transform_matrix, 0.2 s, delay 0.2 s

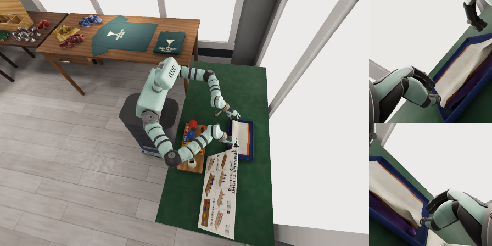R 677 -231 92, 23 -2 -97, 97 -8 23, 20, tips 13 23 105, 18 56 105, 3 55 105. L 670 -37 92, 24 -2 -97, -97 8 -25, 20, tips 13 -23 105, 18 -56 105, 3 -56 105. Base. Camera 524 -680 1129, -16 46 -87, 97 22 -6
right matrix: 0.081 0.970 0.227 0.677 0.997 -0.079 -0.018 -0.231 0.000 0.228 -0.974 0.092; gripper: 0.020; thumb: 0.013 0.023 0.105; index: 0.018 0.056 0.105; middle: 0.003 0.055 0.105
left matrix: -0.080 -0.966 0.245 0.670 -0.997 0.077 -0.023 -0.037 0.003 -0.246 -0.969 0.092; gripper: 0.020; thumb: 0.013 -0.023 0.105; index: 0.018 -0.056 0.105; middle: 0.003 -0.056 0.105
base: 0.000 0.000 0.000

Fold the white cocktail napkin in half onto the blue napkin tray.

right matrix: 0.080 0.975 0.207 0.678 0.997 -0.079 -0.015 -0.230 0.002 0.208 -0.978 0.107
left matrix: -0.082 -0.974 0.213 0.672 -0.997 0.080 -0.017 -0.037 0.000 -0.214 -0.977 0.107; index: 0.018 -0.056 0.106; middle: 0.004 -0.057 0.106
